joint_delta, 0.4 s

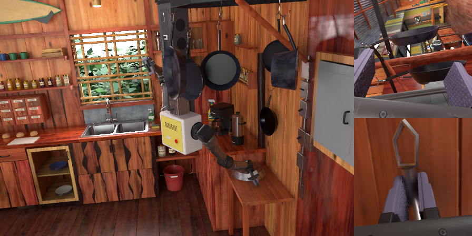R joints 32 -5 -1 37 140 73 139, 565 -267 30, 5 -55 -83, -84 42 -34, 16. L joints 154 29 -28 101 -32 36 -74, -167 110 1095, -54 -84 -3, 32 -18 -93, 94. Torso joints 490. Base. Camera -1238 -1716 1352, 55 78 -30, 80 -59 -7

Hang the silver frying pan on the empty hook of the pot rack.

R466497479647447648405484 L500500500501500499501500 B500500500
